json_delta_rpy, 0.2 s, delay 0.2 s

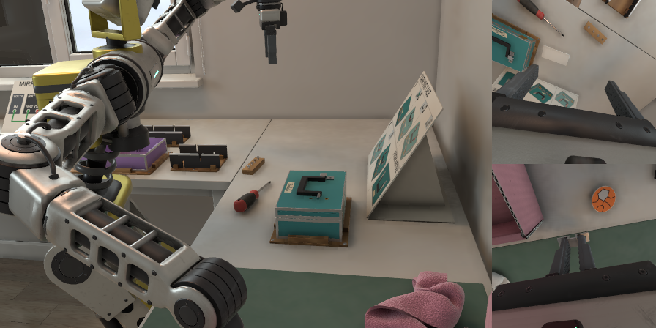R 239 -680 49, 0 -1 -100, -98 22 0, 14. L 380 271 345, -1 0 -100, 1 100 0, 110. Base. Camera 281 -1114 552, 1 94 -34, 100 -3 -6

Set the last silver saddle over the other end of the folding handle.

{"right": {"position": {"x": 17.1, "y": 46.8, "z": 20.8}, "rotation": {"roll": 0.2, "pitch": 0.5, "yaw": 15.2}, "grip": 0.00}}
